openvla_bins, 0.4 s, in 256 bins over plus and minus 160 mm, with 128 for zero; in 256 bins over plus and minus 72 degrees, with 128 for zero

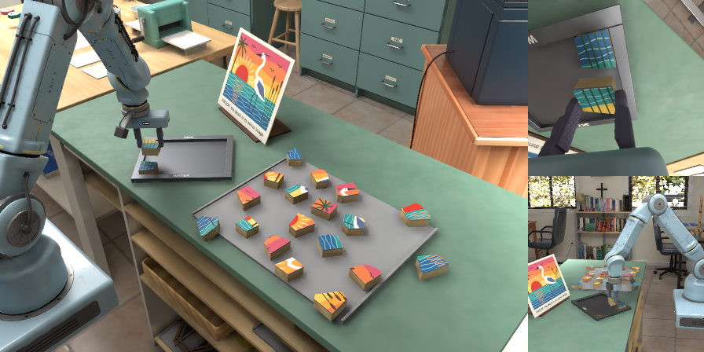R -319 -88 1281, 1 81 59, -100 2 -1, 43. Base. Camera 754, -1 -81 -59

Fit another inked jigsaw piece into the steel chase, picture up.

127 132 131 128 128 128 119 128 128 128
